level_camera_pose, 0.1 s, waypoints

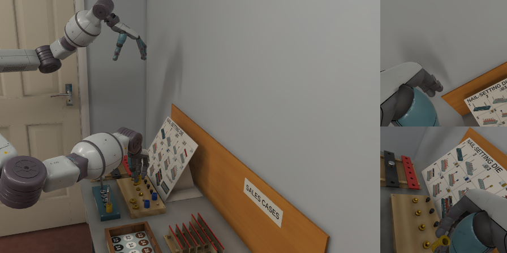R -187 747 1426, 1 100 3, 34 -3 94, 14, tips 22 41 153, 34 75 154, 8 75 155. L -278 301 1807, 0 100 0, -89 0 -45, 119, tips 22 14 152, 30 -130 154, 6 -130 154. Base. Camera 888, 2 34 94, 100 -5 0
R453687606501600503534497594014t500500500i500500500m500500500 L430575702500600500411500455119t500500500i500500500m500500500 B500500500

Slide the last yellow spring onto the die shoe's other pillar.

R426676619502600502563497577001t501521493i499491497m500488495
